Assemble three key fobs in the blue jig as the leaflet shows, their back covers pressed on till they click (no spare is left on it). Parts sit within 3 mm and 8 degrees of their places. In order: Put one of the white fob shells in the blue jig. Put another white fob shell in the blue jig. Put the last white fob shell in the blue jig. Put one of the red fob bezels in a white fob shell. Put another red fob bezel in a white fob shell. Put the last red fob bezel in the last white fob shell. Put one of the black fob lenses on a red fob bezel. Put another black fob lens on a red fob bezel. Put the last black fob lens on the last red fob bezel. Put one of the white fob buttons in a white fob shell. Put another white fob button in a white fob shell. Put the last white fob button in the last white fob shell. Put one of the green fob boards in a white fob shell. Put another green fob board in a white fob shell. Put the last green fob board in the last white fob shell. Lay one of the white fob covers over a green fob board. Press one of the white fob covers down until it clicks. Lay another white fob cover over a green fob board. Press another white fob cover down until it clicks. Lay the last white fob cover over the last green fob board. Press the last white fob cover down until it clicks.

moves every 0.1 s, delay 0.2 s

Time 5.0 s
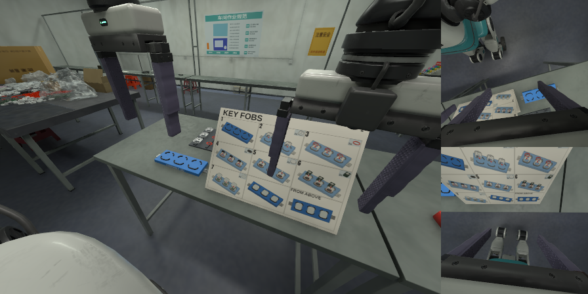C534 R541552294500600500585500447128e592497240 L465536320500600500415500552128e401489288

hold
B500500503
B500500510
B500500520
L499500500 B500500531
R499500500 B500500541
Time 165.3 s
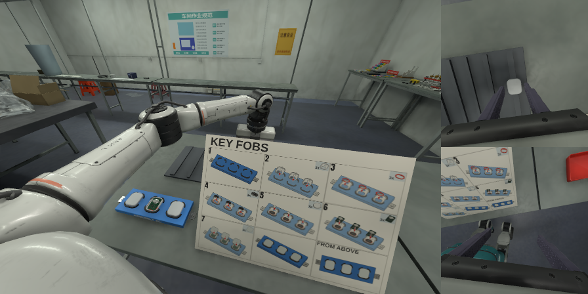C534 R575552252500600500585500447128e620508197 L532605366500600500598500478055e465542332

L500509500
L500507500500501500485
L500505500
hold
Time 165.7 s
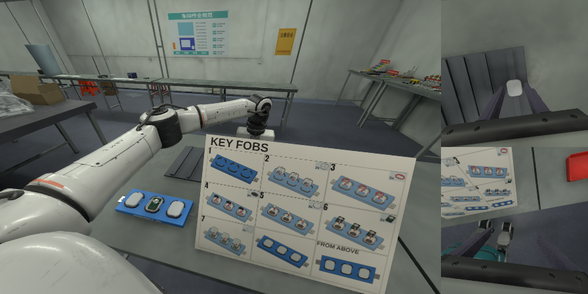C534 R575552252500600500585500447128e620508197 L532608366500600500598500478055e465543332

hold
hold
hold
hold
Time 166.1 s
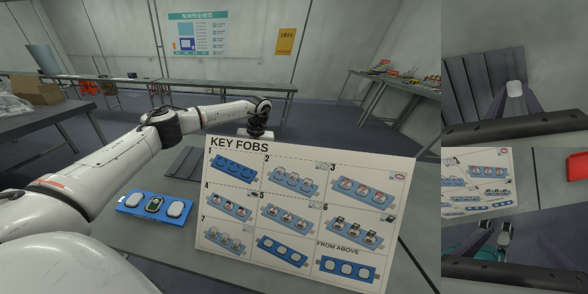C534 R575552252500600500585500447128e620508197 L532609366500600500597500478042e465544332

hold
L500499500
L500492500
L498485500
L487480498
L473479495
L458486492
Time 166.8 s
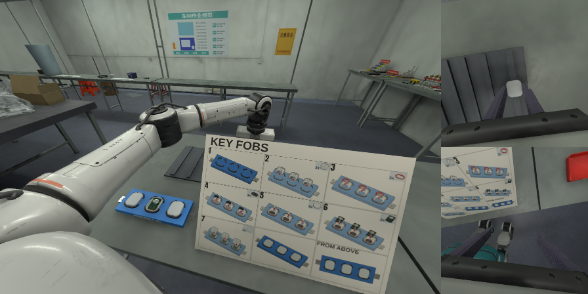C534 R575552252500600500585500447128e620508197 L532606366500600500597500477042e465542332

L446494490e443496503
L441499490
L441500489
L441501489
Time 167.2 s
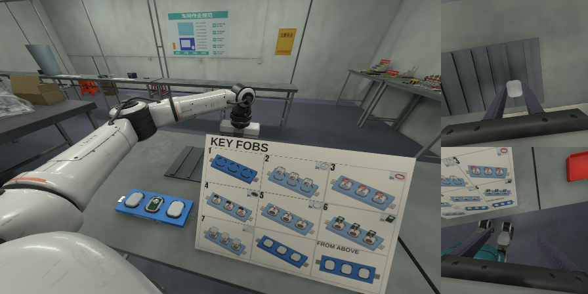C534 R575552252500600500585500447128e620508197 L514599363500600500597500478042e445540334

L441501489
L442501488
L443500485
L447500476
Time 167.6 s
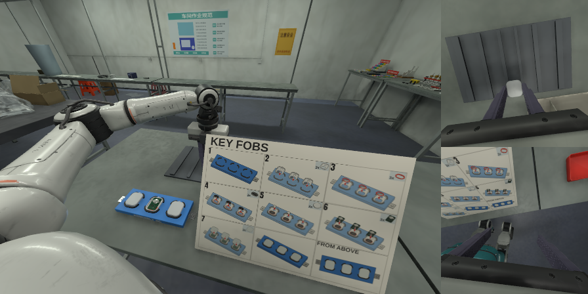C534 R575552252500600500585500447128e620508197 L488599358500600501597500478042e419540328

L452500467
L460500459
L466500454
L471501455
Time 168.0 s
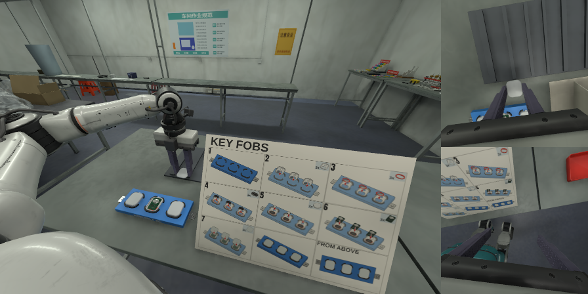C534 R575552252500600500585500447128e620508197 L465599347500600500597500477042e397541315

L476503460
L482508470
L488512479
L494514489
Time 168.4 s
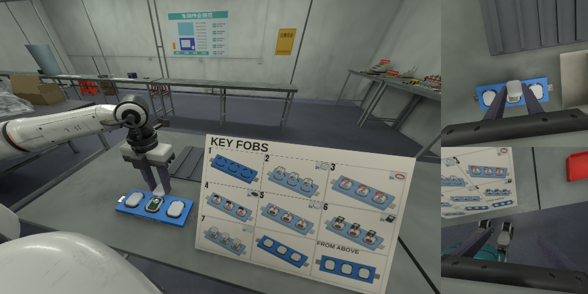C534 R575552252500600500585500447128e620508197 L451600328500600501597500477042e383542298

L498512497
L500506500
L500502500
hold
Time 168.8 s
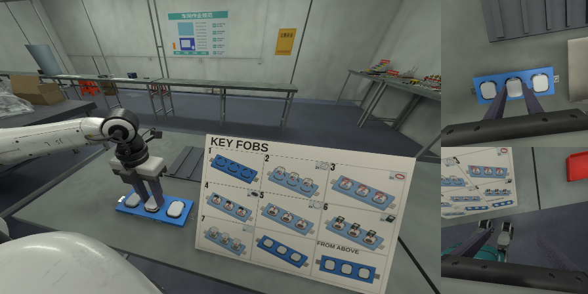C534 R575552252500600500585500447128e620508197 L448605322500600500597500477042e379542293

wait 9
L500502501
L500503501500499500500
hold
L500501500500500500506
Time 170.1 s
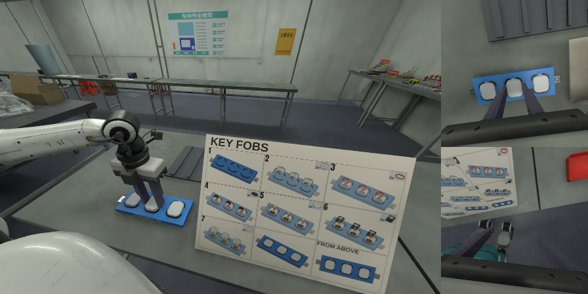C534 R575552252500600500585500447128e620508197 L448606323500600500597500478042e379542293

hold
L500500500
hold
L500499500
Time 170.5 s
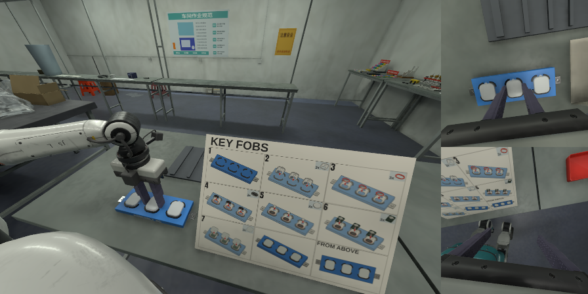C534 R575552252500600500585500447128e620508197 L448607323500600500598500478042e379541293

L500497500
L500496500
L500497500
hold
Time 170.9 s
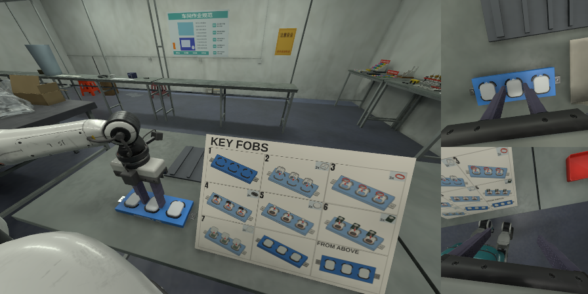C534 R575552252500600500585500447128e620508197 L448606323500600500598500478048e379541293

hold
L500500500500500500467
hold
hold
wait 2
